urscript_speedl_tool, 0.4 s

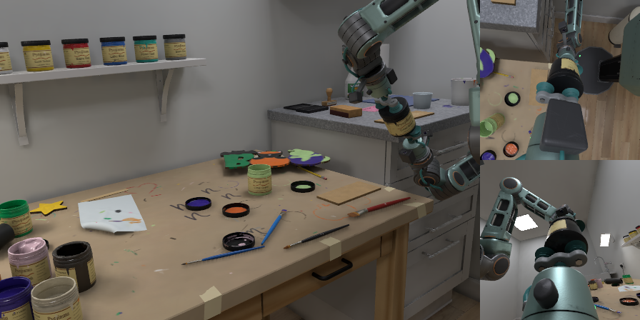R 414 244 1098, -50 -79 -36, -58 0 81, 0. L 371 195 1093, 50 79 35, 46 9 -88, 0. Camera 443, -1 27 96, 100 5 0

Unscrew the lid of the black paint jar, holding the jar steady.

speedl(in_tool([0.000, 0.000, 0.035, 0.00, 0.00, 0.00]), a=5) # right
rq_move(255) # right
speedl(in_tool([-0.001, 0.000, 0.037, 0.00, 0.00, 0.00]), a=5) # left
rq_move(255) # left
